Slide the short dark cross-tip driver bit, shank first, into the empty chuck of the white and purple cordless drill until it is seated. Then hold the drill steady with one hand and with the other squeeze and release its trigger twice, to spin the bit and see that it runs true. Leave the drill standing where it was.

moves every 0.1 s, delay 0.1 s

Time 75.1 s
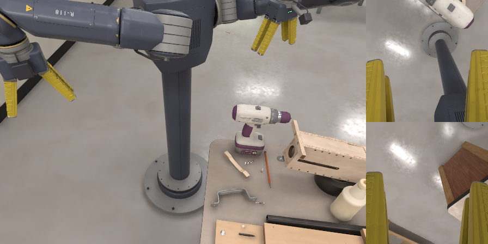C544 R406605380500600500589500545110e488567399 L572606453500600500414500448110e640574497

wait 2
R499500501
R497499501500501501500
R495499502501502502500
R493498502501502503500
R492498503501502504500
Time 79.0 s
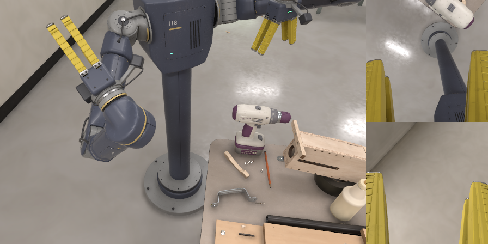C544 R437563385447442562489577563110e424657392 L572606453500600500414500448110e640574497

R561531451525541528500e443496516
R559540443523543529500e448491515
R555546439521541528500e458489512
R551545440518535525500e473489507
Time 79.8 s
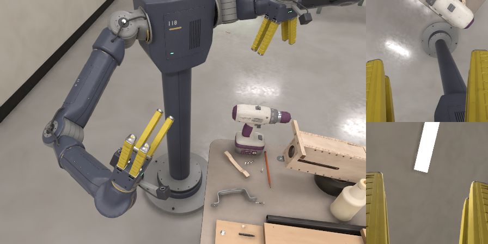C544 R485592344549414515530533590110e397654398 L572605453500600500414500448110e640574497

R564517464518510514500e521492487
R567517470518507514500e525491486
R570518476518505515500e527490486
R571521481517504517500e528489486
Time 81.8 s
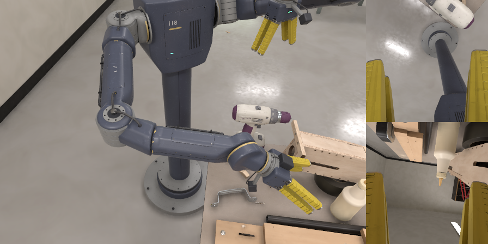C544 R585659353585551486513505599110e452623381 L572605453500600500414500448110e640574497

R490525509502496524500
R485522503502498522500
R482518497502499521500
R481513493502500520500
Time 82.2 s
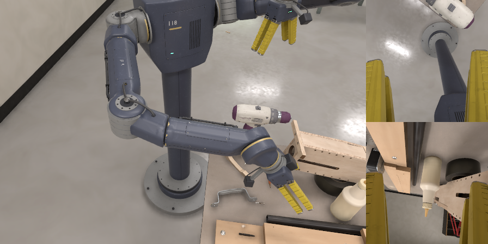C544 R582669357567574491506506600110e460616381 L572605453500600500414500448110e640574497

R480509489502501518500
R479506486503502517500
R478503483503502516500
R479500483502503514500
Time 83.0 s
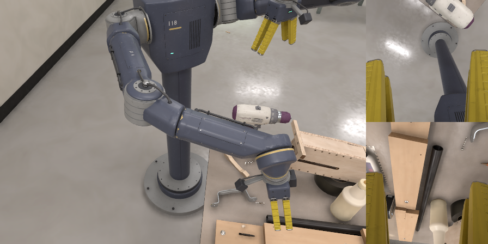C544 R564674346525597495508503600110e471606384 L572605453500600500414500448110e640574497

R483492489502503509500
R485492491502502508500
R486492492502502507500
R487492493501502506500
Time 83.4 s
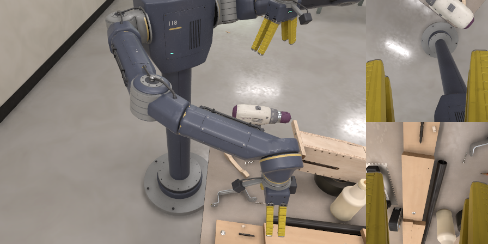C544 R557671341513599497512502599110e475603385 L572605453500600500414500448110e640574497

R489492494501501506500
R490492495501501505500
R492493496502501504500
R492494496501501503500
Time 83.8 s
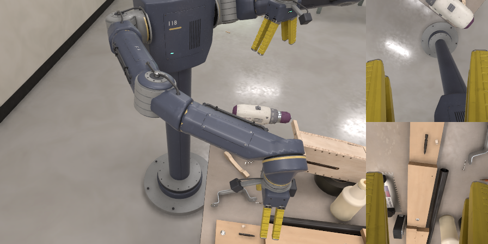C544 R553667338505600498513501599110e478601386 L572606453500600500414500448110e640574497

R494495497501500503500
R495496498
R497497499501500502500
hold
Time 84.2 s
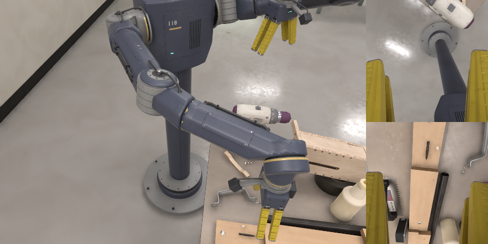C544 R550665337501600500514500599110e479600387 L572606453500600500414500448110e640574497

R500499500
hold
hold
hold
R500503500500500500460
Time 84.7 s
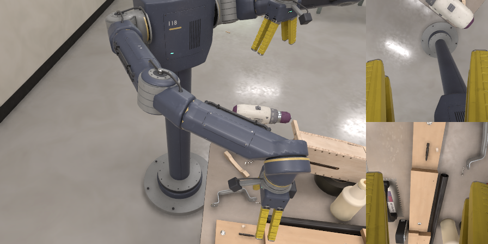C544 R550664337500600500514500599110e480600387 L572605453500600500414500448110e640574497

R499508500500501500460
R499515500500501500460
R499521500e500508499
R499525500500500500460
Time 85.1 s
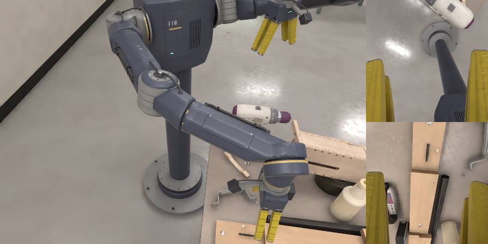C544 R549667337500600500515500599105e480602387 L572605453500600500414500448110e640574497

R499526500499500500460
R499527500499500500460
R499528500500500500460
R499527500500500500460
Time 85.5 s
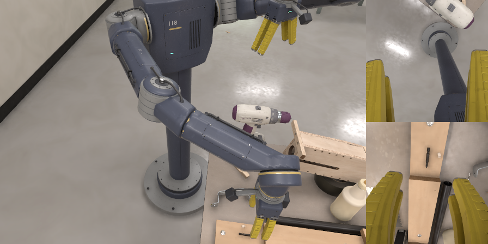C544 R549678337500600500515500599070e480607387 L572605453500600500414500448110e640574497

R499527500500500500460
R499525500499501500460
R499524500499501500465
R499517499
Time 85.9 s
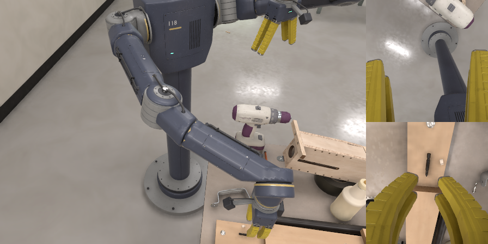C544 R549689337500600500515500599021e481614388 L572605453500600500414500448110e640574497

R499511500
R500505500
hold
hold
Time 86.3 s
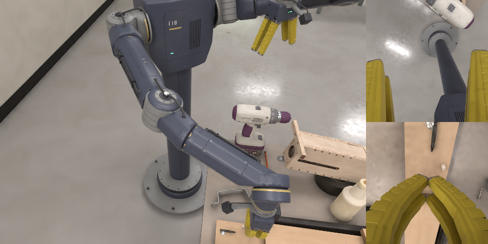C544 R548694337500600499516501599000e481618388 L572605453500600500414500448110e640574497

hold
R497501501
R492503502
R484507503e478496492
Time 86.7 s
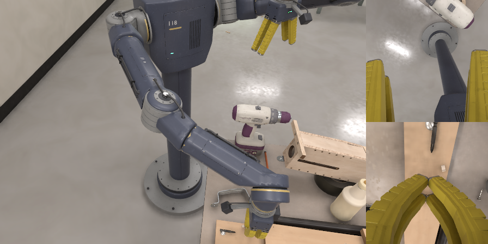C544 R548695337500600499516501599000e481618388 L572606453500600500414500448110e640574497

R478509505
R475511506
R475511507
R481509505
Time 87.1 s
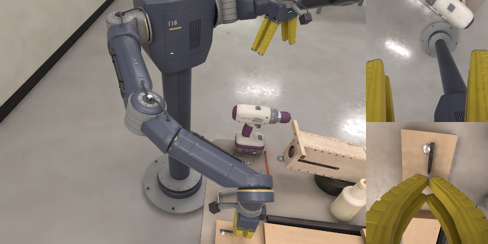C544 R539699339500600499516501599000e470616384 L572605453500600500414500448110e640574497

R488505503501501500500
R495502502
hold
hold
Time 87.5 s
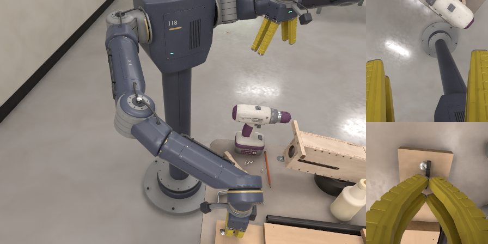C544 R534701340500600499517501599000e463617382 L572606453500600500415500448110e640574497

hold
R496502501 L503502499498498501460
R491504501 L507506497496496502460
R487506501 L514511494492494504460
R487507502 L519515491489491506500
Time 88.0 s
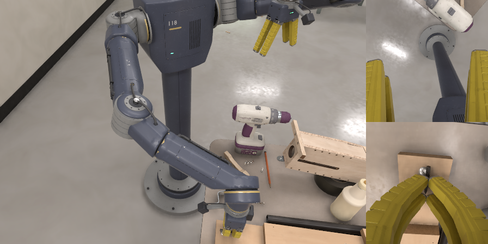C544 R532702340500600500517501599000e462617382 L573607452498600496416496445109e641576499

R491508502 L523517490486489507460
R497507501 L524518489486488507461
R500505500500499500500 L524519489486489507500
R501503502500497500500 L524519489485489508500
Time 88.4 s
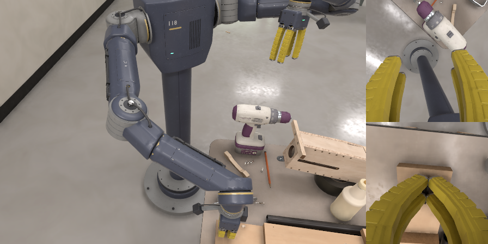C544 R529704340500600499517501599000e458618381 L583614448491597477427478435070e649588510

R501503506500492500500 L524518489485488508500
R502503509501487500500 L524518490485488507500
R502503510501483500500 L524518489485488507500
R503503509500481500500e499501500 L524518489485488507500
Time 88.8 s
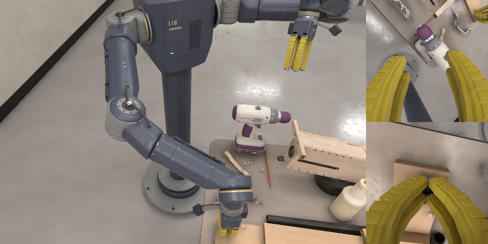C544 R529704342500600500504500600000e457619381 L593622444488589455441457431056e654603525

R503503506500481500500 L524518489486488508500
R503503503501481500500 L523518490485489508500
R502503501501480500500 L519520491485490508500
R502503501500480500500 L513521493484491508500
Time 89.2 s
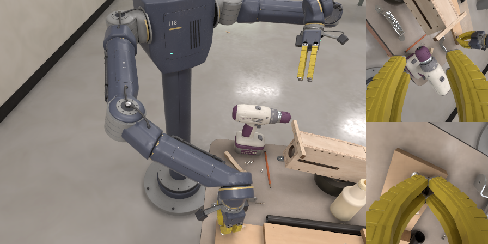C544 R530704344500600500477500597000e456619381 L603629440488576436458438434056e655615541

R501503500500480500500 L503523495483493508500
R502503500500480501500 L495524498483495509500
R502503499500480500500 L489526500482497509500
R502503500500480500500 L487526501482498509500
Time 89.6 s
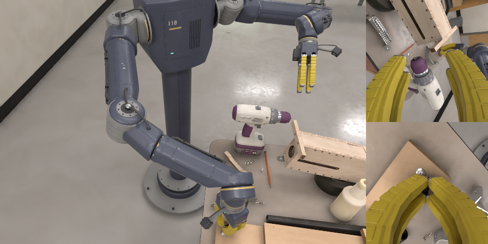C544 R531704344500600500451500587000e457621381 L603639438487558419472420447056e654624557

R501503499500481500500 L487524501483498509500
R502503499500483500500 L488522501485498509500
R502503499500486500500 L489519501487499507500
R502503500500489500500 L491515501489499505500e486538512
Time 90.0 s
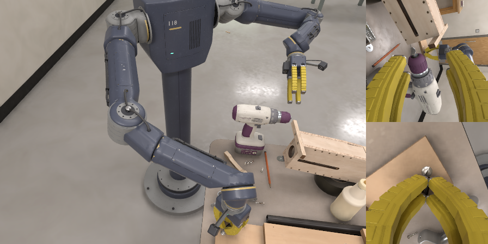C544 R531704344500600500431500572000e457623382 L598648438484536408484407467056e650632567

R502503500500490500500 L493512500491499505500e480551511
R502503500500491500500 L495512500492498505500e475557511
R502503500500491500500 L495513500492498504500e470557512
R503503499500487500500 L493517500489498506500e457569515
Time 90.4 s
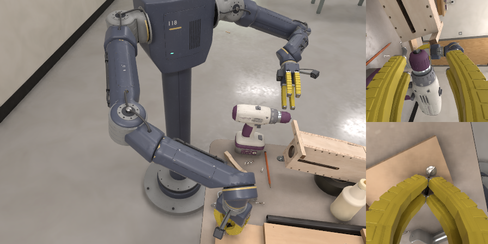C544 R532704344500600499421501562000e457624382 L596653438483523404490403479056e643650572

R504503499501483500500 L491520501487498507500e447573517
R505503499501481500500 L493518501489497506500e452558515
R505503499500480500500 L495511501492498504500e466536509
R505503499500480500500 L498505500496499502500e482518504
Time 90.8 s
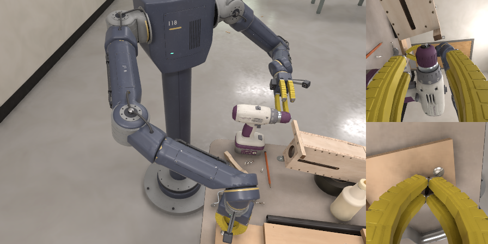C544 R533704343500600500409500542000e459625382 L592660439485506401498400494056e625676578

R505503499500481500500 Le493507501
R505503500500485500500
R504503501500489500500
R503503503500494500500
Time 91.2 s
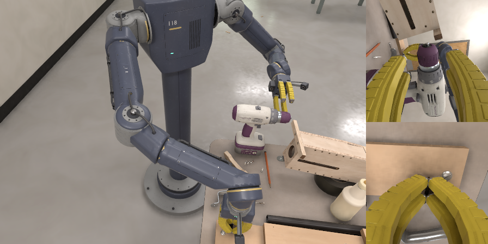C544 R535704343500600499402500519000e461627383 L592661439485504401499400496056e620680579

R502503505
hold
hold
hold
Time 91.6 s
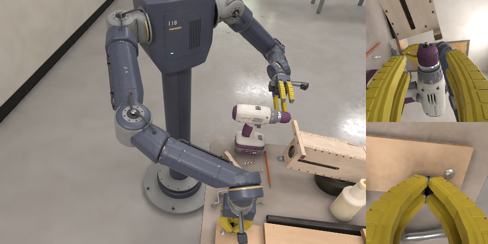C544 R536704344500600499401500516000e461627383 L592661439485504401499400496056e620680579

R500503504
R501503506
R501503507e499498499
R501503506
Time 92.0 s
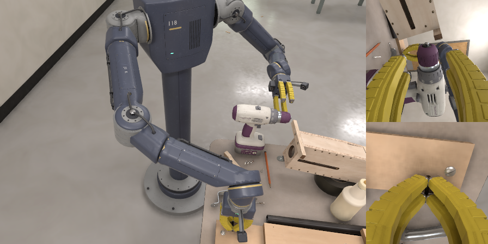C544 R536704345500600499401500516000e460627383 L592661439485504401499400496056e620680579

hold
hold
hold
R500498501501500500507
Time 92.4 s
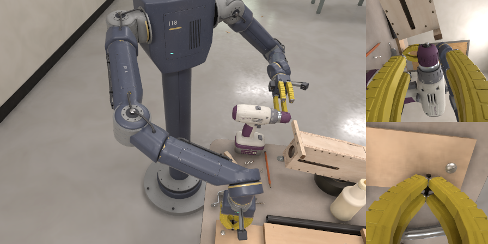C544 R536704346500600499401500516000e460626383 L592661439485504401499400496056e620680579

R500494501
R501492504
R502494508
R503498515
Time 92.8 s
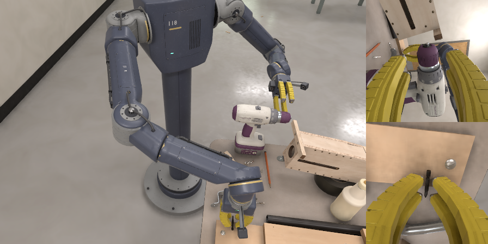C544 R536702348500600500401500516014e460625383 L592661439485504401499400496056e620680579

R503501518
R503502516
R502502511
hold
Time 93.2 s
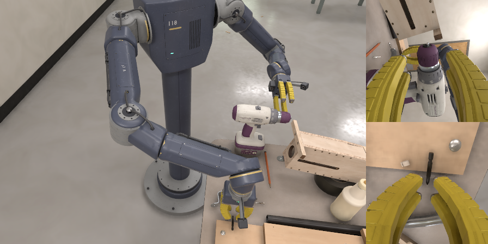C544 R537702354500600500401500516014e458624382 L592661439485504401499400496056e620680579

hold
R500500500
hold
hold
R500502500
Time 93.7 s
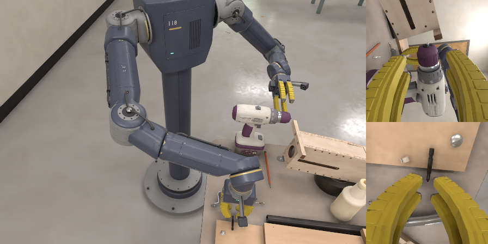C544 R537703355500600500401500516014e458624382 L592661439485504401499400496056e620680579

R500504500
R500507500
R500509500
R500508501
